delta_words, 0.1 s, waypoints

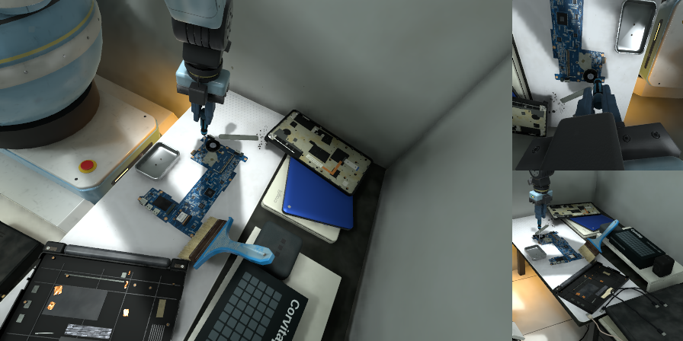R -43 456 440, 0 100 3, -98 0 18, 17. Camera 595, 14 82 55, 99 -17 0

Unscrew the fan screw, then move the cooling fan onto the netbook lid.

R right 1 down 2 near 1 ccw 17 close 17
